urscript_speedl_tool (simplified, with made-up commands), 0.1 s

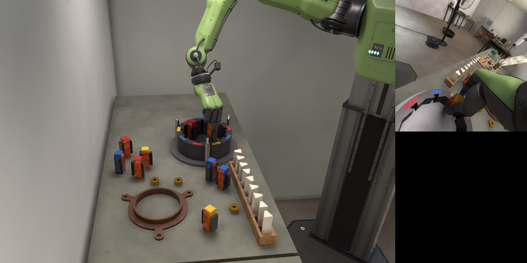R 58 595 1070, -2 100 3, 44 3 -90, 6, tips 17 33 124, 16 63 125, 7 45 62, -10 43 55. Base. Camera 725, 1 50 86, 100 -2 0

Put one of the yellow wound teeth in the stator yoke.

speedl(in_tool([0.007, -0.009, 0.086, 0.00, 0.00, 0.00]), a=5)
rq_move(255)
set_thumb([0.000, 0.000, 0.000])
set_index([0.000, 0.000, 0.000])
set_middle([0.000, 0.000, 0.000])
set_ring([0.000, 0.000, 0.000])
set_base([0.000, 0.000, 0.00])
